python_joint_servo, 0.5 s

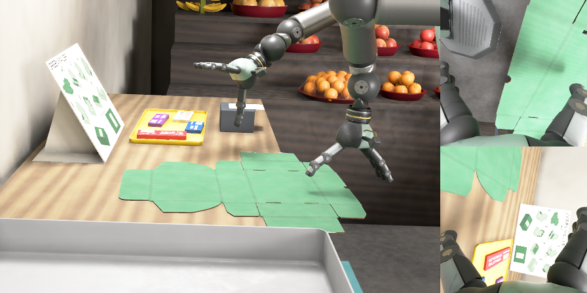R joints 85 67 -106 102 -13 -2 90, 674 -261 947, 68 49 -55, 51 23 83, 126, tips 0 -103 125, 23 100 130, 0 101 129, -23 101 129. L joints 93 2 -118 116 -67 -13 37, 350 -1 808, 8 3 -100, 96 26 9, 126, tips 0 102 125, 23 -102 129, 0 -101 129, -23 -101 129. Torso joints 730. Base. Camera 712 1537 1309, -3 -96 -27, -100 2 4
right.servo_j([1.479, 1.169, -1.855, 1.777, -0.228, -0.035, 1.577])
right.gripper.move(0.126)
right.move_thumb(0.000, -0.103, 0.125)
right.move_index(0.023, 0.100, 0.130)
right.move_middle(0.000, 0.101, 0.129)
right.move_ring(-0.023, 0.101, 0.129)
left.servo_j([1.618, 0.042, -2.060, 2.030, -1.169, -0.232, 0.643])
left.gripper.move(0.126)
left.move_thumb(0.000, 0.102, 0.125)
left.move_index(0.023, -0.102, 0.129)
left.move_middle(0.000, -0.101, 0.129)
left.move_ring(-0.023, -0.101, 0.129)
torso.move(0.730)
base.move(0.000, 0.000, 0.000)

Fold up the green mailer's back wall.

right.servo_j([1.203, 1.071, -1.708, 1.373, 0.063, 0.437, 2.057])
right.move_index(0.023, 0.102, 0.128)
right.move_middle(0.000, 0.102, 0.129)
right.move_ring(-0.023, 0.102, 0.129)
left.servo_j([1.537, 0.014, -2.104, 1.918, -1.076, -0.203, 0.350])
left.move_thumb(0.000, 0.103, 0.124)
left.move_index(0.023, -0.102, 0.128)
left.move_middle(0.000, -0.103, 0.128)
left.move_ring(-0.023, -0.103, 0.128)
torso.move(0.728)
